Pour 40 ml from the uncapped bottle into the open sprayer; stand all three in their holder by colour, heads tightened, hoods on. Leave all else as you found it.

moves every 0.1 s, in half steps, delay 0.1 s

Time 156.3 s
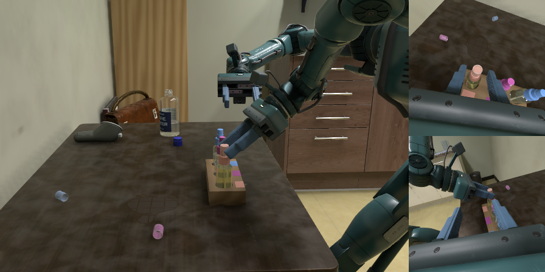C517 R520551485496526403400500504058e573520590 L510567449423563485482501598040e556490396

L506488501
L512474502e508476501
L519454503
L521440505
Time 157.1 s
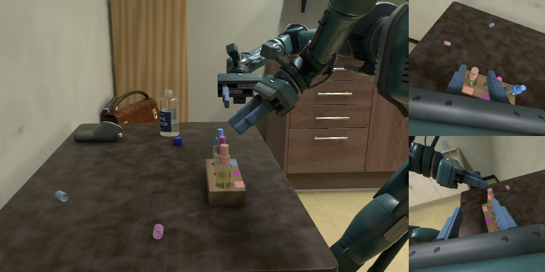C517 R520551485496526403400500504058e573520590 L515554450423563486482501598040e560481394

L500500500
hold
hold
hold
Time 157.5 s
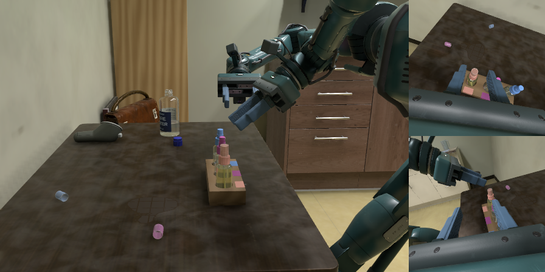C517 R520551485496526403400500504058e573520590 L515553450423563485482501598040e560480394

hold
hold
hold
B500499496
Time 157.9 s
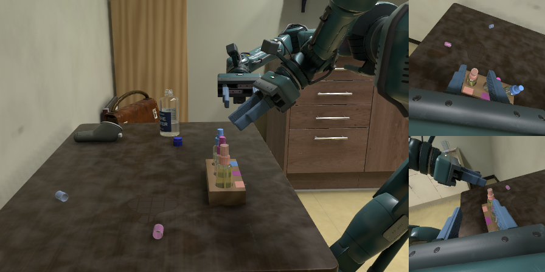C517 R520551485496526403400500504058e573520590 L515553450423563485482501598040e560480394

B502497485
B504495470
B507493455
B508491444
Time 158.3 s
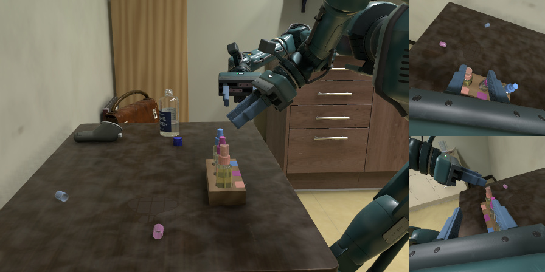C517 R520551490492526404400500508058e577520593 L514553456423563489486501599040e557480397

B509489435
B510488428
B510488424
B510488425
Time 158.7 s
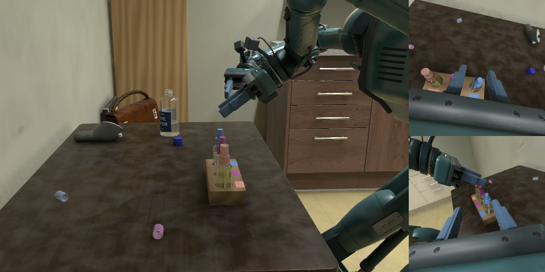C517 R522551517472526408404500529058e603520606 L509553484422563505507501600040e537480421

B510488427
B509489435
B508491444
B506493457
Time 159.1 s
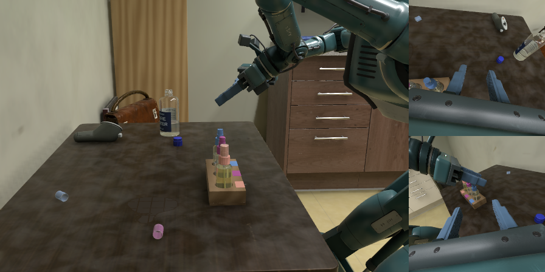C517 R529551539456526414411500546058e621520611 L510553509424563519525501597040e527480438

B504495470
B502498486
hold
hold
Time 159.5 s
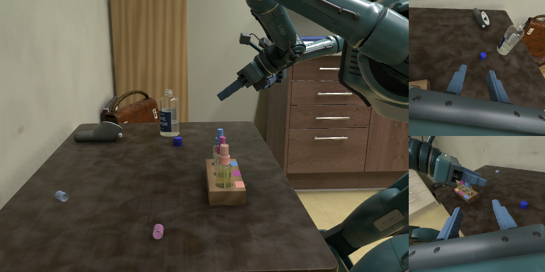C517 R534551549448526419416500554058e633520613 L512553522426563526534501594040e523480450

hold
hold
hold
hold
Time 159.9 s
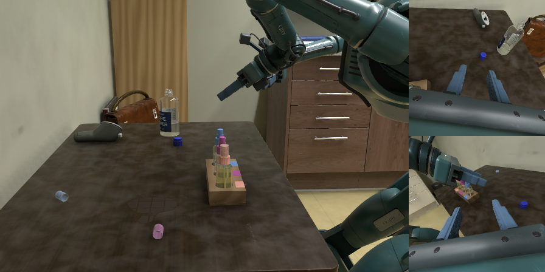C517 R533551549448526419416500554058e632520613 L512553521426563526534501594040e523480449

hold
hold
hold
hold
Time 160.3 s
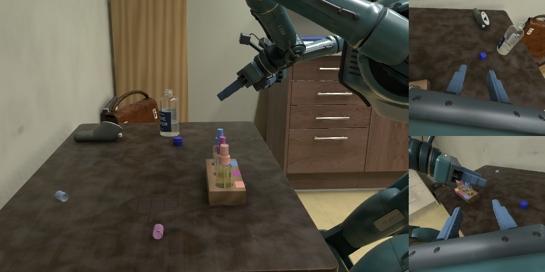C517 R533551549448526419416500554058e632520613 L512553521426563526534501594040e523480449

hold
hold
hold
hold
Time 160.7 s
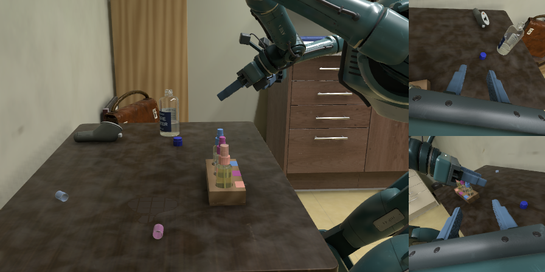C517 R533551549448526419416500554058e632520613 L512553521426563526534501594040e523480449

hold
hold
hold
L494494487505496495494
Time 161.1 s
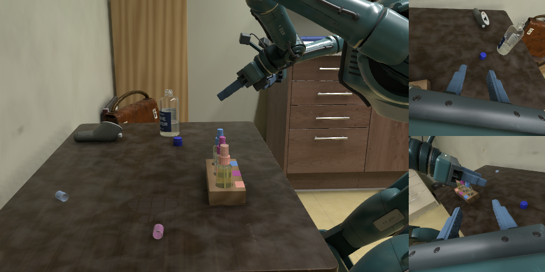C517 R533551549448526419416500554058e632520613 L512553521426563526534501594040e523480449

L487488469515492490500
L478482445526486482500
L471482423537482474500e477510368
L464490404544476467500e482524335
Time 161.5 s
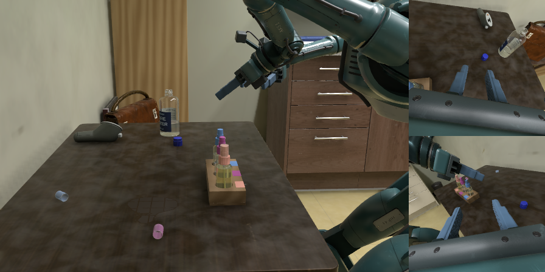C517 R533551549448526419416500554058e632520613 L510551515429565528529490595034e520480439

L462498394547472463500e498540318
L461508386546470457500e519556311
L461514386542470457500e543562322
L461518384540468456500e563566335
